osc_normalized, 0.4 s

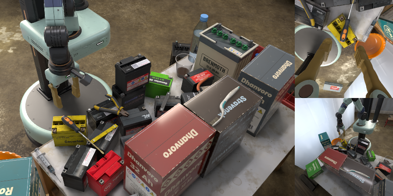R 292 -157 223, -1 1 -100, 4 -100 -1, 50. Camera 898 -480 915, -46 52 -72, 70 71 7

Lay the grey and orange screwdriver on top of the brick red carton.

[0.047, -0.011, -0.273, 0.000, 0.000, 0.011, 0.00]
